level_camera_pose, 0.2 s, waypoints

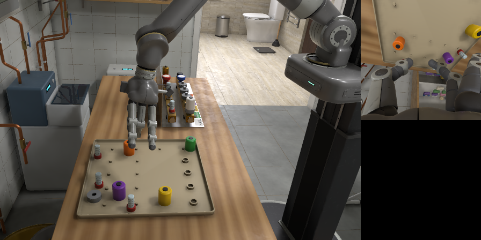R -117 533 915, -18 98 -12, 31 -6 -95, 38, tips 0 -32 176, 30 122 159, 0 30 178, -30 125 157. Base. Camera 677, 3 47 88, 100 -6 0
R471633479482598488531494405038t500500500i500500500m500500500r500500500 B500500500

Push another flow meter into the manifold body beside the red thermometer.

R463635469480597487532494405039i500504496
